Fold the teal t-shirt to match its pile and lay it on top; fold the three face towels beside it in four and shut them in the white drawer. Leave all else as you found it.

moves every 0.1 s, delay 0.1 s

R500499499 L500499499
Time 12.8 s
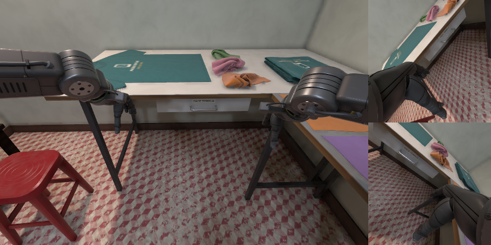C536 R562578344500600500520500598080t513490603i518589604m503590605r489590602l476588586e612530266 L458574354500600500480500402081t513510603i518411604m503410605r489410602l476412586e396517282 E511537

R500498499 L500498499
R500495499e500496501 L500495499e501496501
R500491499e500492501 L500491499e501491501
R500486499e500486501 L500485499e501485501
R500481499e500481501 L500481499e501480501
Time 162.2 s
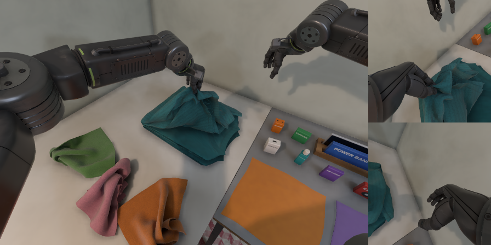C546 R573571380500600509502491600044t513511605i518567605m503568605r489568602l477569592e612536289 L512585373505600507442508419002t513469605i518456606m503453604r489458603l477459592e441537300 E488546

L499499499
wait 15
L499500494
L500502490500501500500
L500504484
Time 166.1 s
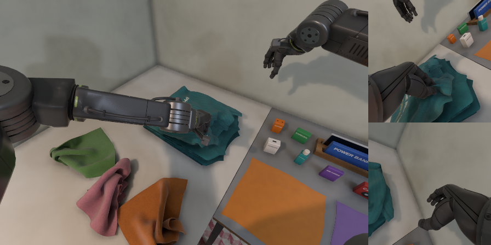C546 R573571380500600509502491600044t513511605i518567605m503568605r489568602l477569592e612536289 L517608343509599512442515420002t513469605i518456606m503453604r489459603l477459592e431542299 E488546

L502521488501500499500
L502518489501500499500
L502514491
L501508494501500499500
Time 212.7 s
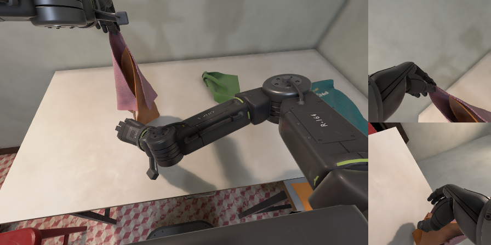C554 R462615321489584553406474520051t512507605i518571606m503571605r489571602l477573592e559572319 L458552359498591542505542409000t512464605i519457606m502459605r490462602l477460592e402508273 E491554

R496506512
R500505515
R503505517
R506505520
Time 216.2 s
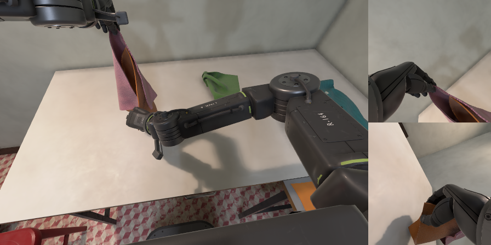C554 R464619335489584554405474520020t513521605i518554606m503554605r489554602l476555592e563571319 L458552359498591542505542409000t512464605i519457606m502459605r490462602l477460592e402508273 E491554

Rt500506500i500493500m500495500r500495500l500495500
Rt500506500i500493500m500495500r500495500l500495500
Rt500506500i500493499m500495500r500495500l501495500
Rt500506500i500493498m500495500r500495500l501495500
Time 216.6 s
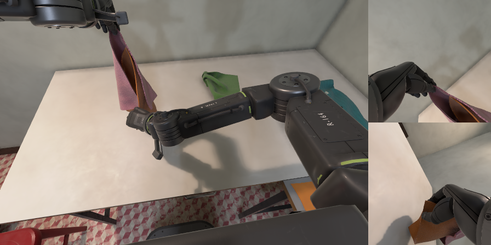C554 R464619335489584554405474520006t513528605i518546606m503548605r489548602l476549592e563571319 L458552359498591542505542409000t512464605i519457606m502459605r490462602l477460592e402508273 E491554

Rt500506500i500494498m500495500r500494500l500495500
Rt500508499m500494499r500494500l500495500
Rt500505499m500494499r500495500l500496500
Rt500514496i499494498m500496498
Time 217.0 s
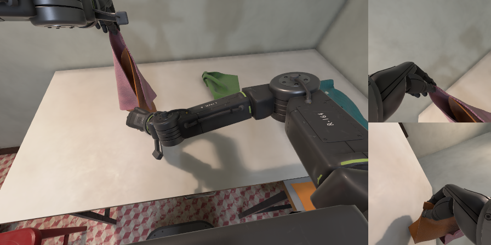C554 R464619335489584554405474520000t513531606i518543606m503543606r489541603l476543592e563571319 L458552359498591542505542409000t512464605i519457606m502459605r490462602l477460592e402508273 E491554

Rt502526490i498487495m501494496
Rt504536481i497482491m501491494
Rt504536481i497481491
Rm501490495
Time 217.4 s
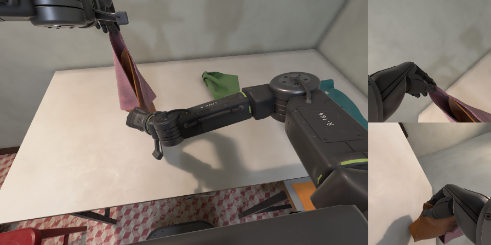C554 R464619335489584554405474520000t514532606i518543606m503542606r489538602l477540592e563571319 L458552359498591542505542409000t512464605i519457606m502459605r490462602l477460592e402508273 E491554

Rt503535481
hold
Ri497480490
hold
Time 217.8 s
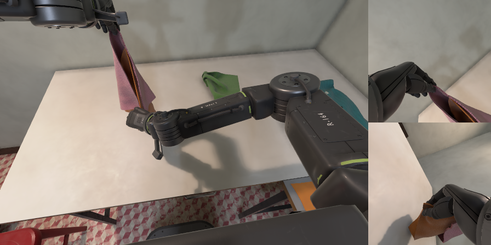C554 R464619335489584554405474520000t514533606i519544606m502540605r489538602l477540592e563571319 L458552359498591542505542409000t512464605i519457606m502459605r490462602l477460592e402508273 E491554

hold
hold
hold
hold
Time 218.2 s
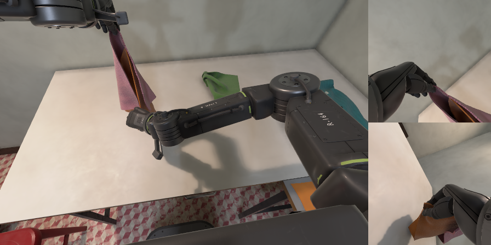C554 R464619335489584554405474520000t514533606i518544606m502540605r489538602l477540592e563571319 L458552359498591542505542409000t512464605i519457606m502459605r490462602l477460592e402508273 E491554

R502499497
R503499495499500501500
R504499493
R504498493498501501500
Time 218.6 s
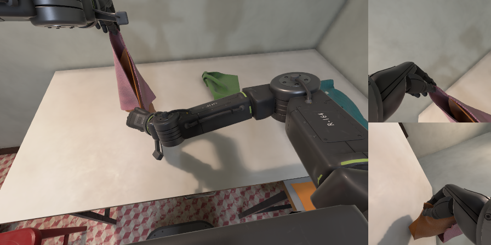C554 R464619334488584553406474520000t514533606i518544606m502540605r489538602l477540592e564571319 L458552359498591542505542409000t512464605i519457606m502459605r490462602l477460592e402508273 E491554

R504498493
R504498493498501500500
R504499493498500500500
R504499493498500500500
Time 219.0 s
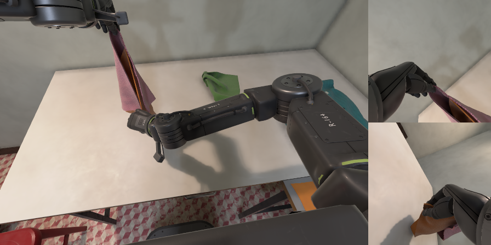C554 R465619332488585552406474522000t514533606i518544606m502540605r489538602l477540592e565571318 L458552359498591542505542409000t512464605i519457606m502459605r490462602l477460592e402508273 E491554

R505499494498501501500
R505498493498501501500
R505498493
R504498493498500500500
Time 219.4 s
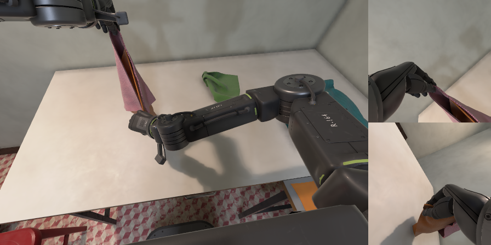C554 R467618330488586550406474523000t514533606i518544606m502540605r489538602l477540592e566571318 L458552359498591542505542409000t512464605i519457606m502459605r490462602l477460592e402508273 E491554

R504499493498500500500
R505499493498501501500
R505499494498501501500
R505499494498501501500
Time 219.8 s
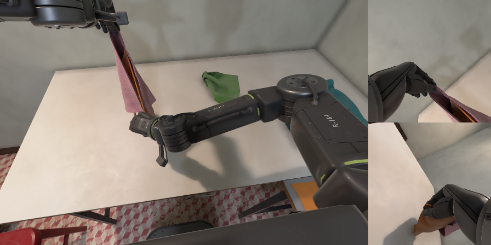C554 R468618328488587548406474524000t514533606i518544606m502540605r489538602l477540592e568572318 L458552359498591542505542409000t512464605i519457606m502459605r490462602l477460592e402508273 E491554

R505499493498500501500
R505499493498500501500
R505499493498501500500
R505499494498501500500
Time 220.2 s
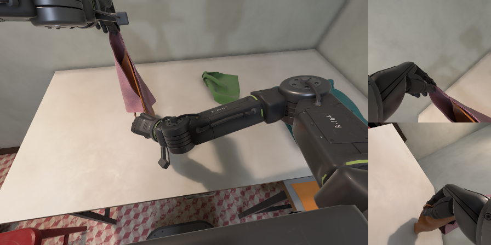C554 R469618326487588546407474525000t514533606i518544606m502540605r489538602l476541592e569572317 L458552359498591542505542409000t512464605i519457606m502459605r490462602l477460592e402508273 E491554

R506499493498501501500
R506499494497500501500
R506499494
R500500500501500500500 L501499499
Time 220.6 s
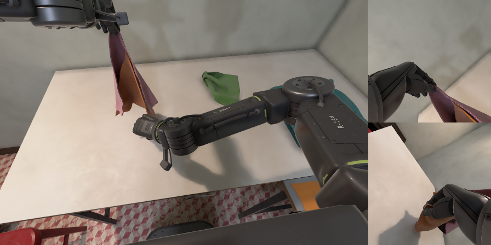C554 R471617324487589544407474526000t514533606i518544606m502540605r489538602l476541592e571572317 L458552359498591542505542409000t512464605i519457606m502459605r490462602l477460592e402508273 E491554

R498501501501500500500
hold
hold
hold
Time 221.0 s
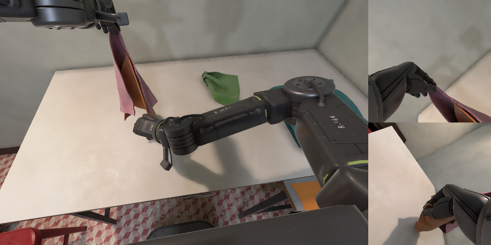C554 R471617325487589544407474526000t514533606i518544606m502540605r489538602l476541592e571572317 L459552359498591542505542409000t512464605i519457606m502459605r490462602l477460592e402508273 E491554

hold
hold
hold
hold
